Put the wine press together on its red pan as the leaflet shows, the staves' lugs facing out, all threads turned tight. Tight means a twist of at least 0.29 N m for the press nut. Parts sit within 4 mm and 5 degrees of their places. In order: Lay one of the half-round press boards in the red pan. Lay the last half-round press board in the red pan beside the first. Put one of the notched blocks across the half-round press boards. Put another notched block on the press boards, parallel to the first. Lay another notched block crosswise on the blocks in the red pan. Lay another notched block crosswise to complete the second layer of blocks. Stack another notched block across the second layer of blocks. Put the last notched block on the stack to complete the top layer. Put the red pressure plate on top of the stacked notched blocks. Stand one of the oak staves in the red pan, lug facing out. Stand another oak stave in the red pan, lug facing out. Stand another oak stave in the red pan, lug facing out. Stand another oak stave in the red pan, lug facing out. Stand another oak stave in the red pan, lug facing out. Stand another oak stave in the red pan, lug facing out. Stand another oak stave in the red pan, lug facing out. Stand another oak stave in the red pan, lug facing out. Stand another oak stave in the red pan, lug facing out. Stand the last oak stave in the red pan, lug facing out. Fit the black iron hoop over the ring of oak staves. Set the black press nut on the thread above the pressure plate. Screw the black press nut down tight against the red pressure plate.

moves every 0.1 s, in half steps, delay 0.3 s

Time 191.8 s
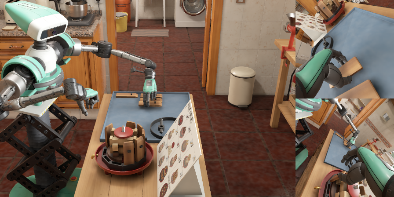C527 R437685596510597522519477595030t515524624i524569626m506569626r490540566l479539560e351667562 L496744720501600499508501600038t515481624i523427625m506428625r490459561l479460555e430685786

R533514569523486491500 L452464449491560468500t501486497r500499498e503492501
R533516569523486491500 L455466450487562470500t501486498i499507499l500499499
R533518569523488491500 L455468450485562470500t501484497i499508499r499499499
R535518568523488491500e545538513 L456470449481562472500t502482497i499509499m500508498
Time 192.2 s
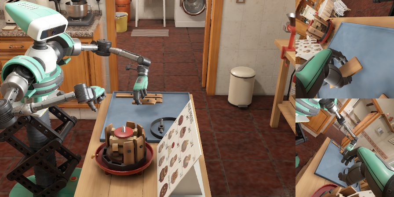C527 R443688611514592538507461592030t515524624i524569626m506569626r490540566l479539560e359673562 L487735709519598495541497591039t515481624i524427625m506427625r490459558l478459552e430683787

R534516566524486493500e550538517 L457470451479562475500t502481496i499510498r500499499
R532518567522486494500e552540521 L459472450475562477500t501482496
R533520569519490496500 L461472449472562479500t501483497i499509498
R531520565514492496500 L460476447469560483500
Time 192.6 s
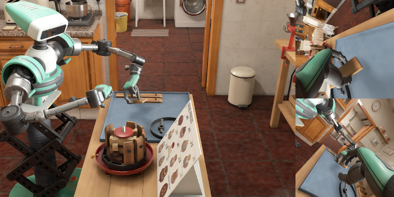C527 R450691626514583553496447584030t515524624i524569626m506569626r490540566l479539560e369681565 L479727697534590473575491565039t515481624i523427626m506427625r490458556l478458551e430683787

R527518558511494496500 L460474444470558488500e516514463
R518516547 L460476440473552490500e520510456
R514512536503500498500 L461478437480542493500t501484497i500508499m499507498
R509510527 L469488444486526496500
